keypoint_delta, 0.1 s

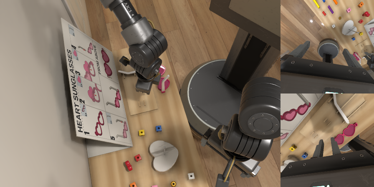R -46 897 425, -3 99 12, 29 -11 95, 24. L 158 713 126, 0 100 0, -75 0 66, 110. Base. Camera 1762, -7 91 40, 100 8 0

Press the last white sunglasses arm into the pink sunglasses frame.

R462512558518497473493505478 L500500500 B500500500
